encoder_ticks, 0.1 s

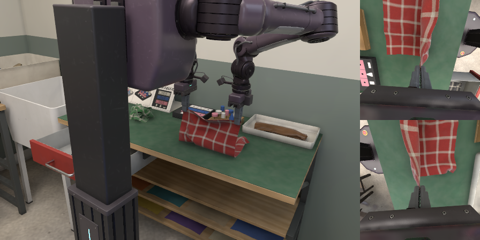R joints 87 33 -110 100 -69 -8 64, 453 -130 973, 3 0 -100, 100 4 3, 2. L joints 88 30 -111 101 -68 -7 71, 444 112 972, 3 0 -100, -100 -3 -3, 2. Torso joints 877. Base. Camera -536 -554 1404, 76 53 -38, 58 -81 2
3041,2428,802,3184,1266,1962,2771,2,3052,2395,784,3195,1274,1965,2861,2,877,0,0,2048

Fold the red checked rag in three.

3076,2439,823,3212,1230,1984,2788,2,3090,2408,802,3229,1242,1982,2883,0,876,0,0,2048
